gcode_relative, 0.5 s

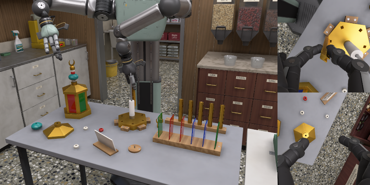R 520 -359 1243, 26 35 -90, 91 22 35, 53, tips 0 -36 145, 23 103 129, 0 35 147, -23 103 129. L 319 -31 1027, -14 20 -97, 97 24 -9, 3, tips 0 12 144, 23 -85 142, 0 -8 146, -23 -79 145. Base. Camera 1613 140 1489, -93 -10 -36, -10 99 -2

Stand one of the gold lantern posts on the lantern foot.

T1 G91 G1 X0.7 Y-0.1 Z-0.3 A0.0 B0.0 C0.0 S53.3
T2 G91 G1 X57.7 Y-54.8 Z-2.3 A0.1 B0.1 C25.0 S0.0
T2 M100 (index) 0.0 3.0 0.6
